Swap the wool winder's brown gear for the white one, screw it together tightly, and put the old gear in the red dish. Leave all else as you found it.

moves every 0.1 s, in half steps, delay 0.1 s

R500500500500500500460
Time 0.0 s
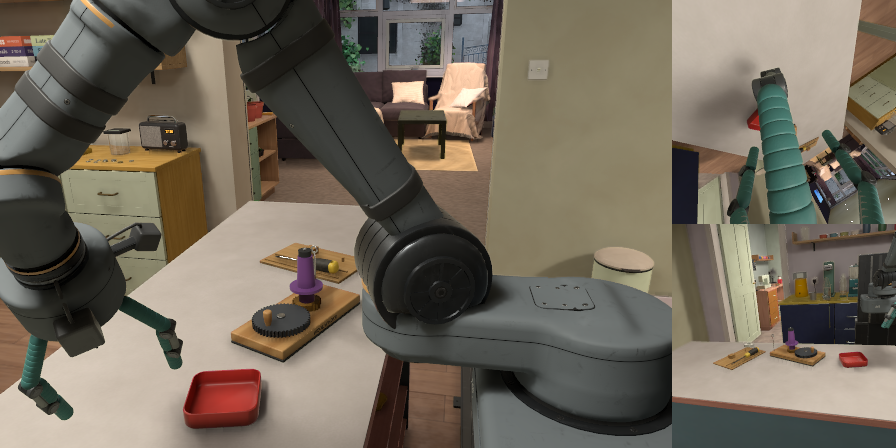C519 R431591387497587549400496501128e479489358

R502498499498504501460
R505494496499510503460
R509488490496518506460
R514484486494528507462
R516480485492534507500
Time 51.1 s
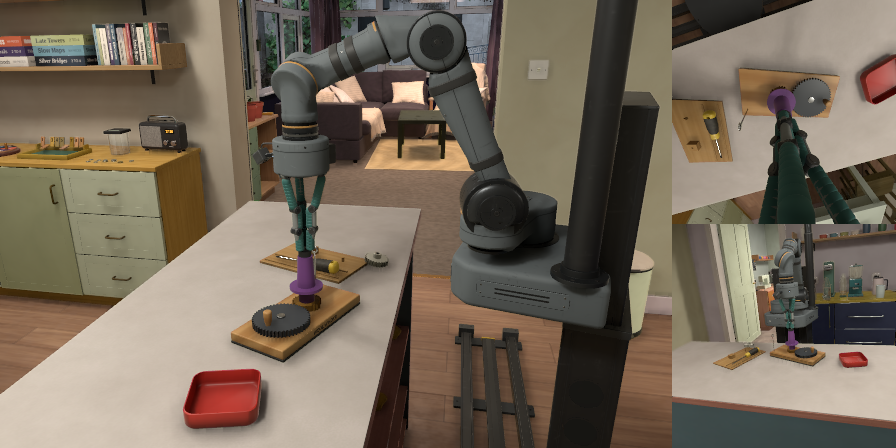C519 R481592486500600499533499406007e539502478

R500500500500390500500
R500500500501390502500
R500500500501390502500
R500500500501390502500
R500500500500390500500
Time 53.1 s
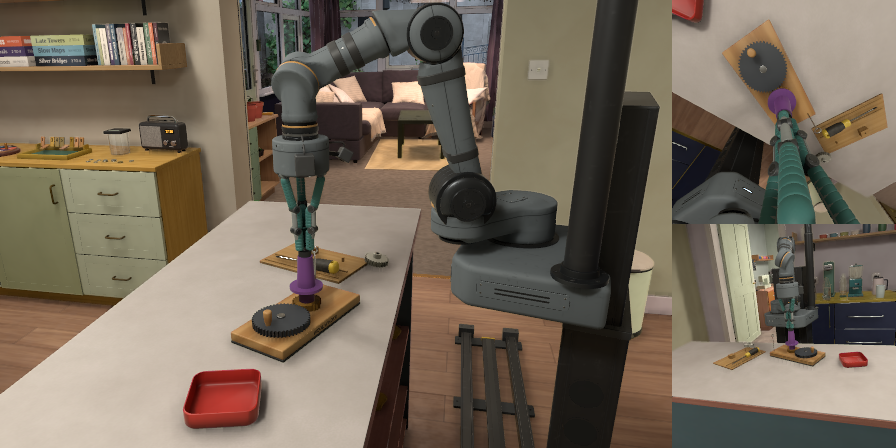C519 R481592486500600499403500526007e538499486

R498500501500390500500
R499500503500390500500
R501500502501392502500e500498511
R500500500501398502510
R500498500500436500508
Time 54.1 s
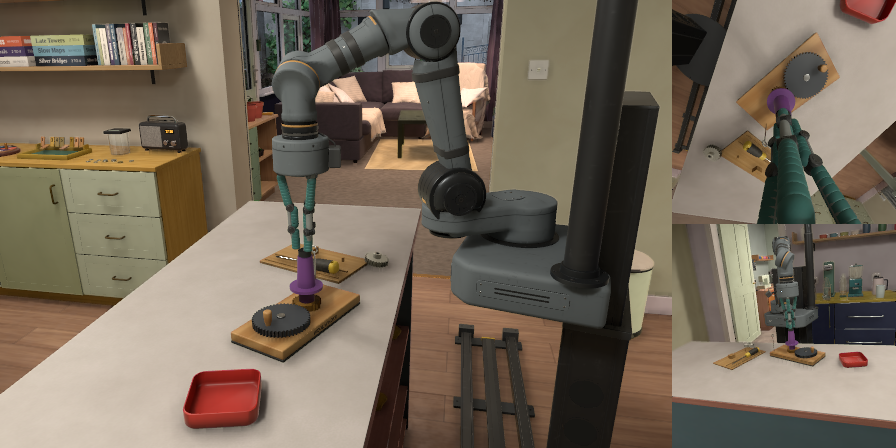C519 R481591486500600499451499413015e538499492

hold
hold
hold
R500500500500546500500
R500500500499592498500
R499500498499610498500
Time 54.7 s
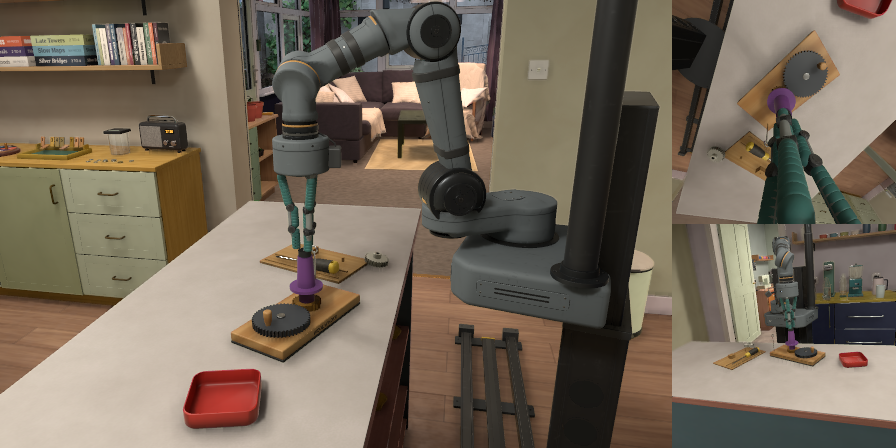C519 R481591486500600499440499420015e538499492

R499500498500610500500
R502500499500610500500e504502477
R502500499499610498500
R500500500499610498500
R498500501500610500500
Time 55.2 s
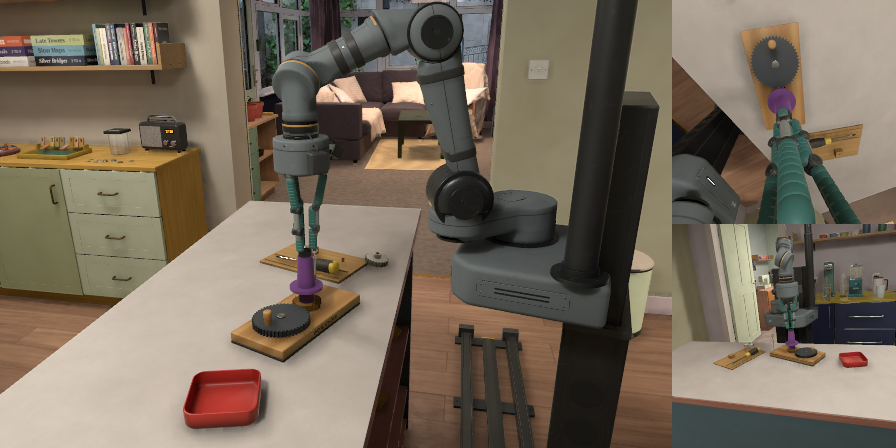C519 R481591486500600499401500510015e538499487

R500500500502610499500
R502500499499610498500
R500500500499610498500
R498500501500610500500
R500500500500610500500
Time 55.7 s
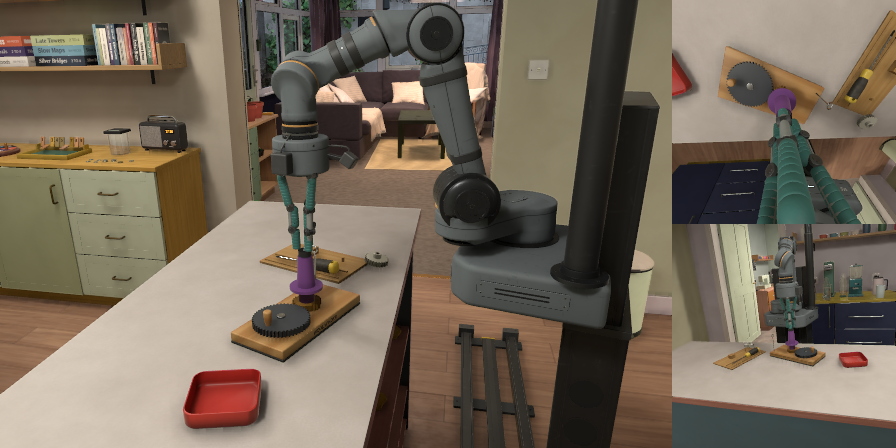C519 R481591486500600499458501591015e538500484

R502500499500610500500
R500500500500608500500
R498500501500610500500e500506483
R500498500499610498500
R501498497499610498500
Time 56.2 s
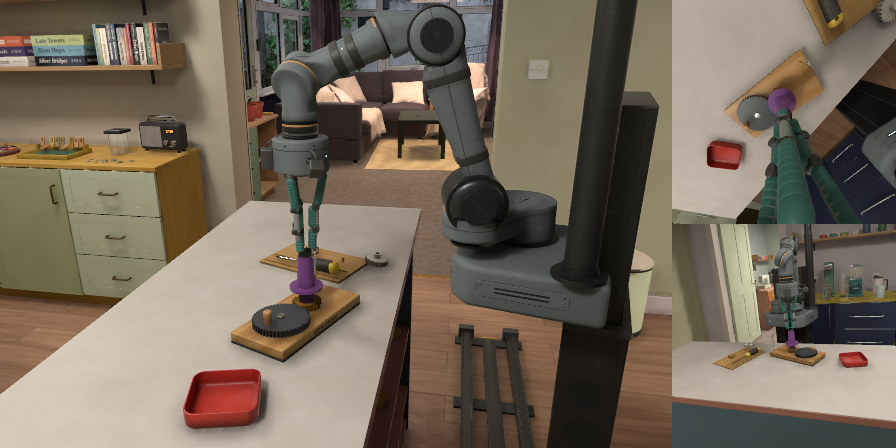C519 R481591486500600499556501583015e539500481

R500500500500610500500
R500502500500610500500
R500500500500610500500
R500500500499610498500
R500502500499610498500
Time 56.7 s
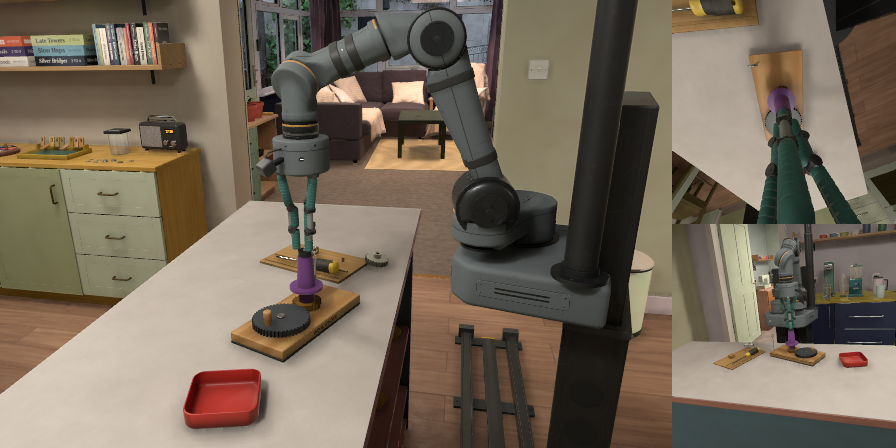C519 R481591486500600499600500495015e539501479

R500502500502610499500
R501502497502610499500
R501502497500610500500
R500500500500610500500
R499500503499604498485
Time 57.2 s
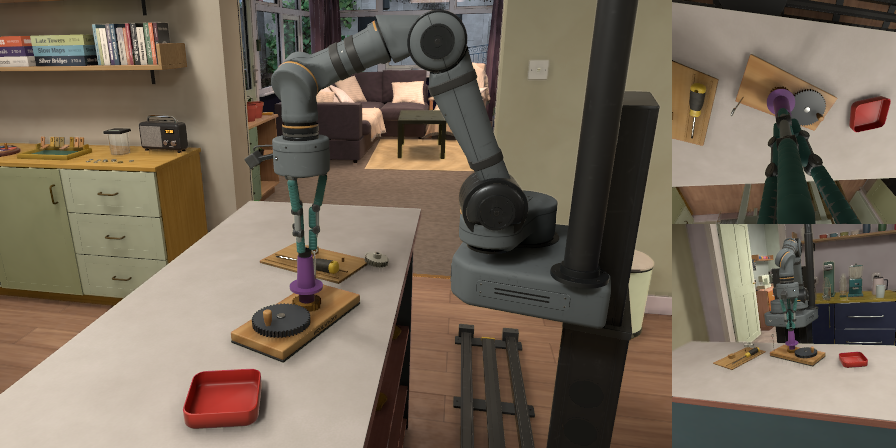C519 R481592486500600499548500412015e539502477

R500500500499564498500
R500500500500516500500
R500500500501458502500
R500500500501414502500
R500500500500394500500e500500500
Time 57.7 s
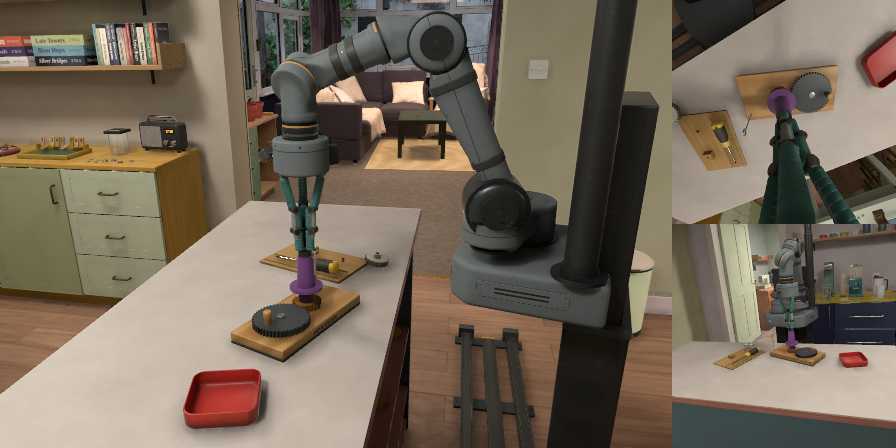C519 R481592486500600499513499401008e539503477

R500500500500390500500
R500500500500388500500
R500500500501390502500
R500500500500390500500
R502500499500390500500
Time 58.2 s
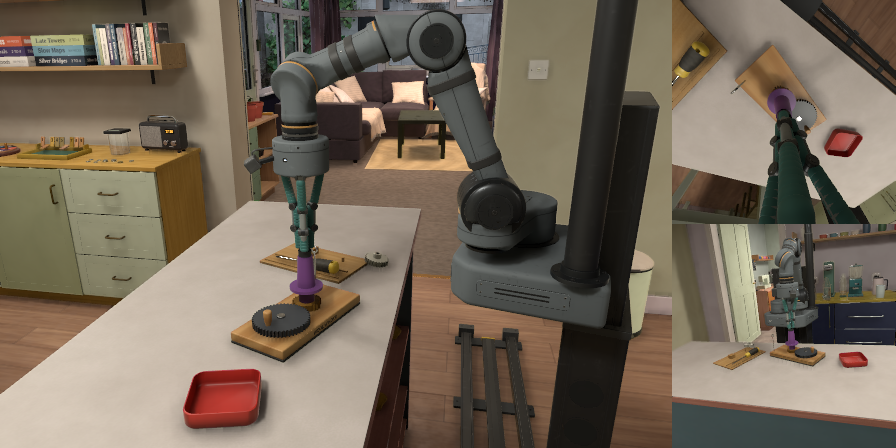C519 R481592486500600499591500459007e539502478

R500500500500390500500
R500500500500390500500
R500500500500390500500
R500500500498390501500
R500500500498390501500e500500504
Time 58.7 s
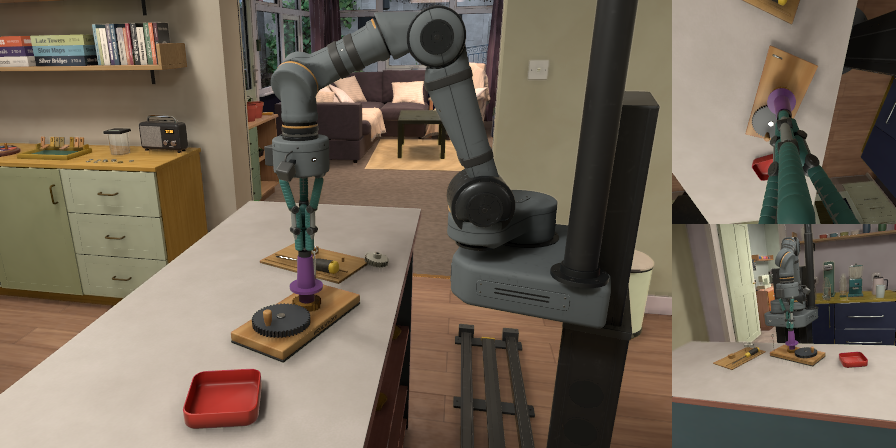C519 R481592486500600500582500557007e538501480

R500500500500390500500
R500500500501390502500
R500500500501392502500
R500500500500390500500
R500500500500390500500
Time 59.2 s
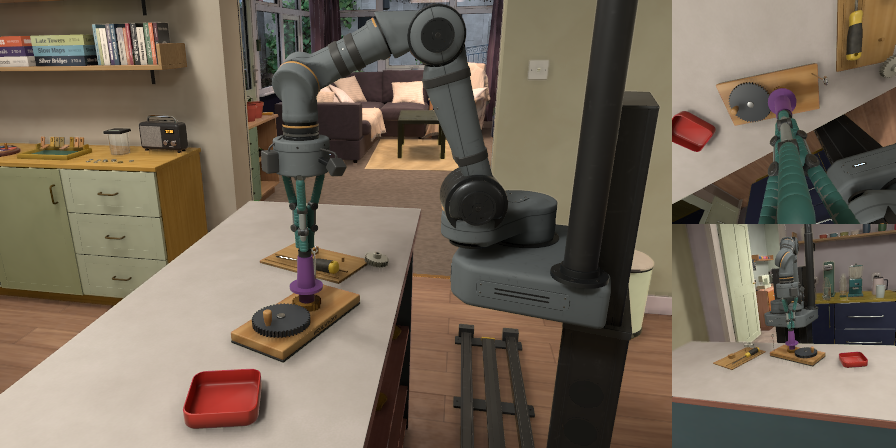C519 R481592486499600499494501600007e539500482

R500500500500390500500
R500500500500390500500
R500500500500390500500
R500500500500390500500e499498509
R500500500501390502500
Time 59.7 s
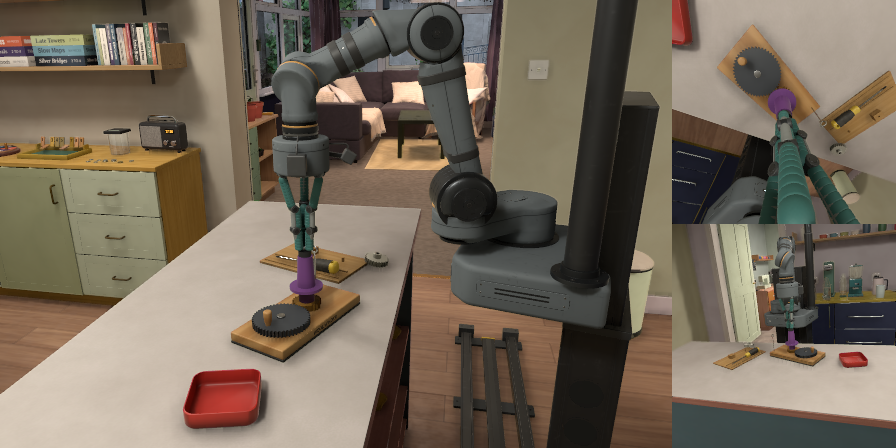C519 R481592486500600499411500546007e538499486

R500500500501390502500
R501500502500390500500
R500500500500390500500
R500500500500392500500
R500500500500398500510e500500511
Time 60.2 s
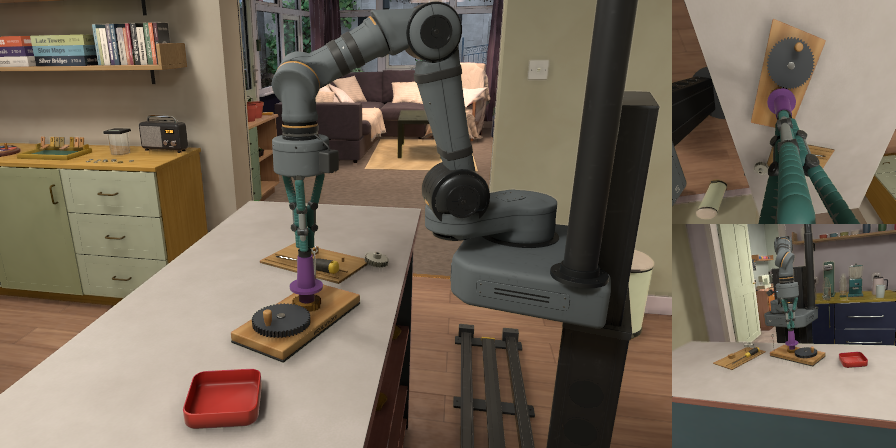C519 R481592486500600499415500448007e538499490

R500498500500434500508
hold
hold
hold
hold
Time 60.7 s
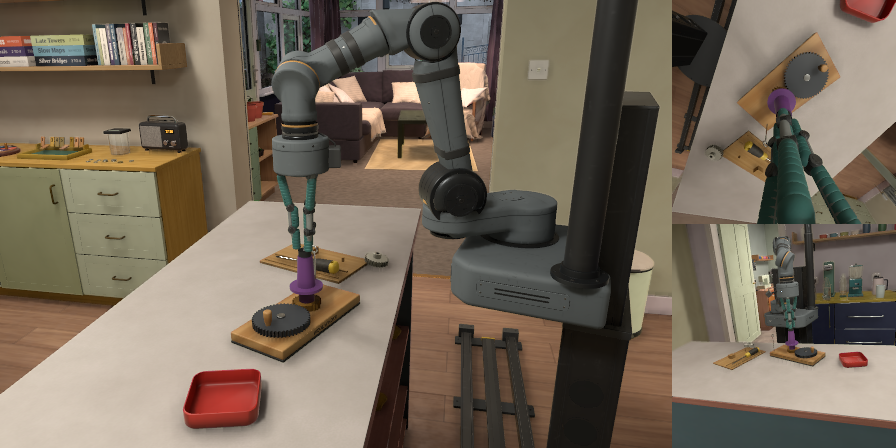C519 R481591486500600499450500414015e538499491

hold
R500500500500542500500
R500500500500584500500
R500500500500602500500
R500500500500602500500
R500500500500602500500
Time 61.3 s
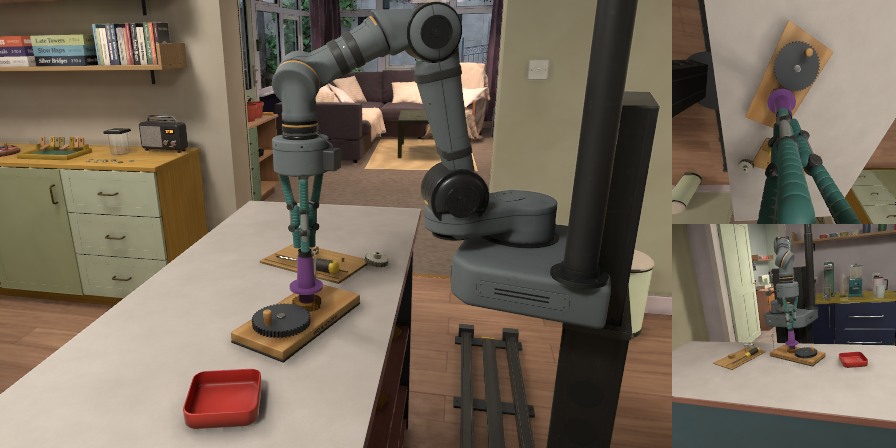C519 R481591486500600499414500448015e538499490

R500500500499602498500
R500502500499602498500e501502480
R500502500500602500500
R500502500500602500500
R500502500500602500500
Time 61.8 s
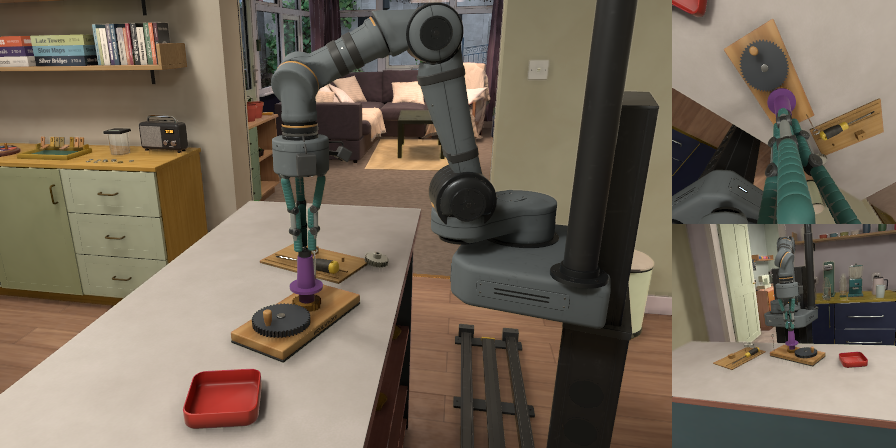C519 R481592486500600499408500540015e538499485

R499502503500602500500
R500500500500596500485
R500498500500560500500
R500500500500516500500
R500500500500462500500
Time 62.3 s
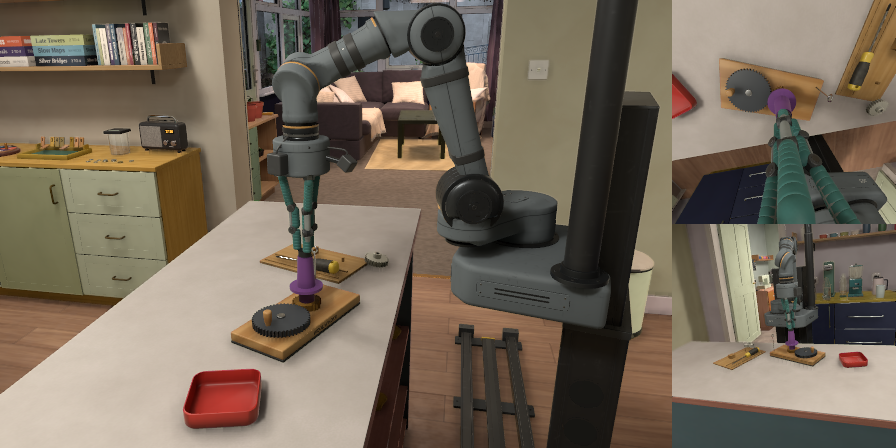C519 R481592486499600499468501595010e539500483

R500500500500418500500
R500500500500400500500
R500500500500398500500e498498507
R500500500500396500500
R500500500501398502500
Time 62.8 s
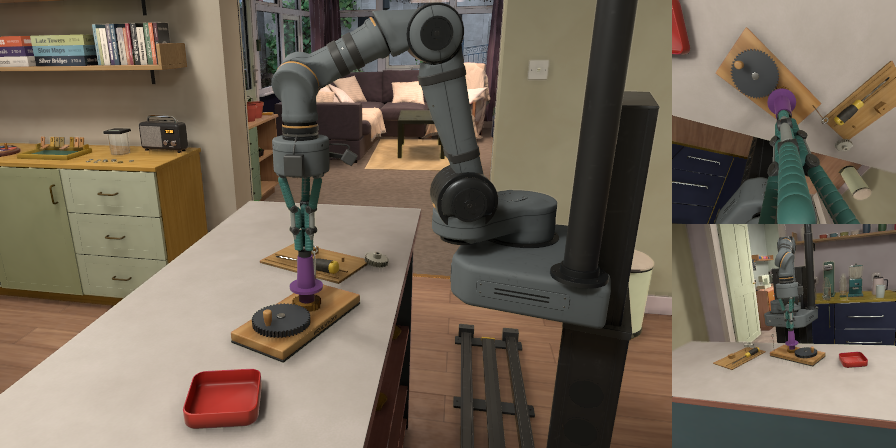C519 R481592486500600499416500554007e538499485

R501500502501398502500
R501500502500398500500
R500500500500398500500
R500500500500398500500
R500500500501398502500e499500509
